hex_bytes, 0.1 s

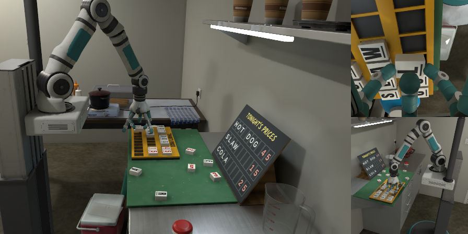R -164 575 1495, 0 100 -1, -60 1 80, 96, tips 0 -119 127, 112 -36 129, 17 23 148, 13 -17 93, -26 -9 147. Base. Camera 653, 2 32 95, 100 -5 0

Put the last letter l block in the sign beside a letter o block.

7EE8558187FB8027637CC800800800800800800800800800800800800800800800800800800
